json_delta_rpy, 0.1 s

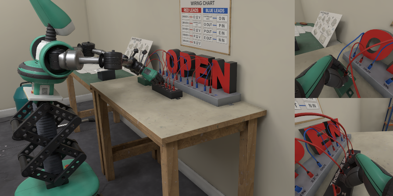R 674 -237 72, 72 7 -69, 9 -100 -1, 1, tips 15 36 123, 16 58 125, 6 45 63, -10 43 56, -22 42 51. L 677 -18 73, 65 -30 -70, -42 -91 0, 0, tips 15 -37 124, 16 -59 125, 7 -45 63, -10 -43 56, -22 -42 51. Base. Camera -230 -1888 578, 41 86 -31, 89 -45 -6

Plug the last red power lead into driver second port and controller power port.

{"right": {"position": {"x": 0.3, "y": -0.7, "z": -0.8}, "rotation": {"roll": 0.1, "pitch": 0.2, "yaw": 0.0}, "grip": 0.00}, "left": {"position": {"x": -0.1, "y": -0.1, "z": -0.9}, "rotation": {"roll": 0.1, "pitch": 0.2, "yaw": 0.0}}}
